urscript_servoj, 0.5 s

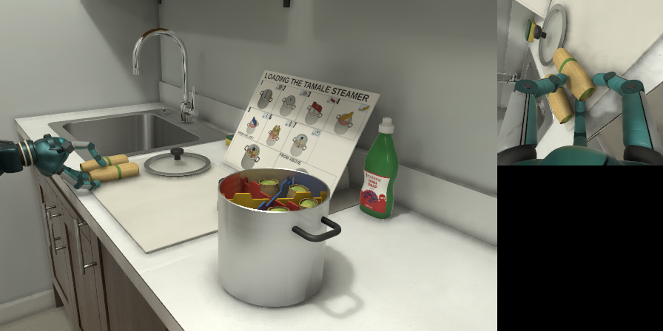R joints -4 -13 109 -92 -57 -95, 440 -169 33, 49 -66 -57, -34 46 -82, 47, tips 0 -32 153, 28 16 152, -27 16 153. Torso joints 738. Camera -593 -561 449, 94 0 -35, 1 -100 2
servoj([-0.0699, -0.2183, 1.9049, -1.6020, -0.9987, -1.6530])
rq_move(174)
set_thumb([0.000, -0.032, 0.153])
set_index([0.028, 0.016, 0.152])
set_middle([-0.027, 0.016, 0.153])
set_torso([0.738])

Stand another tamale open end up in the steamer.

servoj([-0.0653, -0.2187, 1.9017, -1.6012, -0.9945, -1.6506])
rq_move(192)
set_thumb([0.000, -0.025, 0.153])
set_index([0.023, 0.013, 0.152])
set_middle([-0.023, 0.014, 0.152])
